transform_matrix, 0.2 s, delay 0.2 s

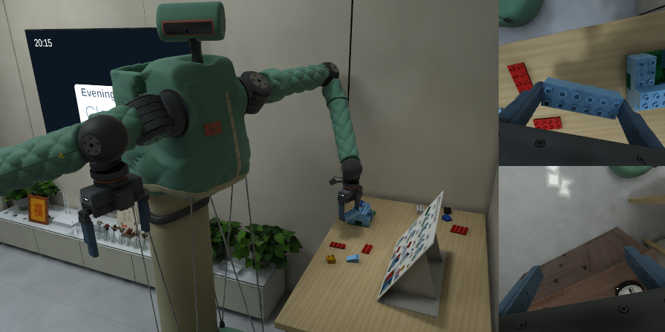R 440 -594 538, 0 0 -100, 0 100 0, 110. L 356 537 99, 0 0 -100, 15 99 0, 94. Base. Camera 1146 -990 970, -62 70 -35, 76 65 -4
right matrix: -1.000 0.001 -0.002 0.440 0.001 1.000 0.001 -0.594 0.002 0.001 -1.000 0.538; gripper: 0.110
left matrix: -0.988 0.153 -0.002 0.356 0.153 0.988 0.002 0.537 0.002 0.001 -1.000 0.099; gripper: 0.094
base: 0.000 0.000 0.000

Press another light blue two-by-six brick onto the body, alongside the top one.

right matrix: -1.000 0.000 -0.003 0.440 0.000 1.000 0.000 -0.594 0.003 0.000 -1.000 0.538
left matrix: -0.985 -0.171 0.000 0.331 -0.171 0.985 -0.001 0.642 0.000 -0.001 -1.000 0.102; gripper: 0.084
